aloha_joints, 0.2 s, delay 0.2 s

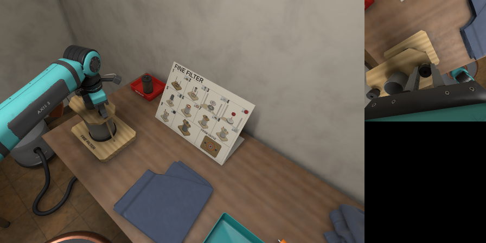R joints -11 -4 95 0 89 -144, 600 108 1053, 0 0 -100, -43 -91 0, 28. Base. Camera 281 -432 1654, 56 33 -76, 52 -85 1
[-0.197, -0.078, 1.654, 0.002, 1.561, -2.505, 0.25, 0.000, 0.000, 0.000]

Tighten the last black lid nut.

[-0.197, -0.076, 1.653, -0.001, 1.564, -1.528, 0.00, 0.000, 0.000, 0.000]
